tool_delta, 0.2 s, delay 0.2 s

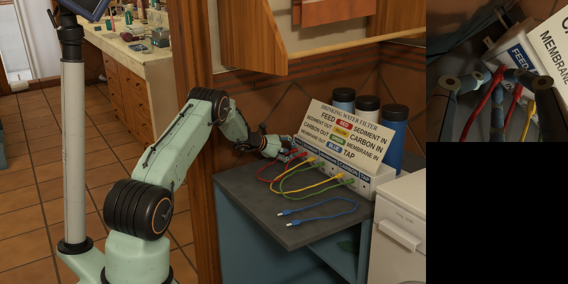R 244 722 1484, 75 47 46, 63 -31 -71, 22, tips 0 -19 147, 17 10 147, -16 10 147. Base. Camera 1487, -3 41 91, 100 7 0

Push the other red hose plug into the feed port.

R500500500500500500478t500511500i500500500m509495500
